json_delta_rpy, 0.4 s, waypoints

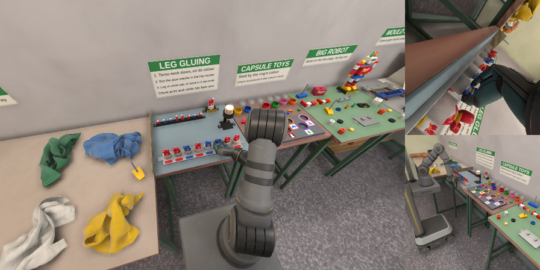R 467 -67 844, 99 -2 -16, 1 100 -5, 10, tips 14 23 105, 13 55 106, 6 37 56. Base. Head -15 48. Camera 15 138 1443, 65 -17 -74, -26 -97 0

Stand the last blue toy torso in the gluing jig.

{"arm": {"position": {"x": -0.2, "y": -0.3, "z": -0.1}, "rotation": {"roll": -0.4, "pitch": 0.1, "yaw": 0.0}, "grip": 0.15, "thumb": {"thumb_x": 0.0, "thumb_y": -1.0, "thumb_z": 0.0}, "index": {"index_x": 0.0, "index_y": 1.5, "index_z": 0.0}, "middle": {"middle_x": 0.0, "middle_y": 0.2, "middle_z": -0.2}}, "base": {"forward": -0.2, "left": -0.1, "turn_left": 0.0}, "head": {"pan": 0.5, "tilt": -0.6}}
